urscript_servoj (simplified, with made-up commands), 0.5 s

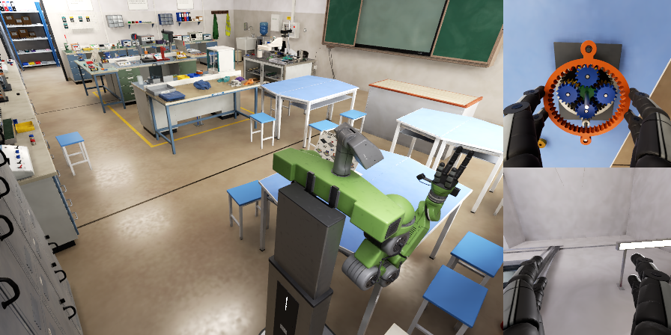R joints 5 -31 78 98 -4 47 -9, 325 -238 763, -9 -8 99, -99 -8 -9, 126, tips 18 -74 147, 18 74 147, -18 74 147, -18 -74 147. L joints 46 50 1 48 138 122 96, 491 622 91, 0 0 -100, -100 -8 0, 120, tips 18 68 148, 18 -68 147, -18 -67 147, -18 66 148. Torso joints 693. Base. Camera -732 -520 1233, 49 70 -51, 82 -57 0
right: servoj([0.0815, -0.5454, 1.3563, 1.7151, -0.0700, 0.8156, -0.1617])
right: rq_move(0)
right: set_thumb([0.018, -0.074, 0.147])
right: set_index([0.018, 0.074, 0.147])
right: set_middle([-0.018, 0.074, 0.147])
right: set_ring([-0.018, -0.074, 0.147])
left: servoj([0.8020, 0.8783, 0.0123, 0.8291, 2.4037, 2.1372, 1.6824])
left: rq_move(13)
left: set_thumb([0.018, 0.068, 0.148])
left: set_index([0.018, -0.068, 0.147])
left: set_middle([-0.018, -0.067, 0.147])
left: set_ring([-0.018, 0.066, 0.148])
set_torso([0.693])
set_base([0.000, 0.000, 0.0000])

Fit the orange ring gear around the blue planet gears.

right: servoj([0.0827, -0.5461, 1.3563, 1.7158, -0.0694, 0.8156, -0.1611])
left: servoj([0.8022, 0.8943, -0.0296, 0.7907, 2.4595, 2.0397, 1.7385])
left: rq_move(43)
left: set_thumb([0.018, 0.043, 0.151])
left: set_index([0.019, -0.027, 0.150])
left: set_middle([-0.017, -0.028, 0.149])
left: set_ring([-0.017, 0.028, 0.150])
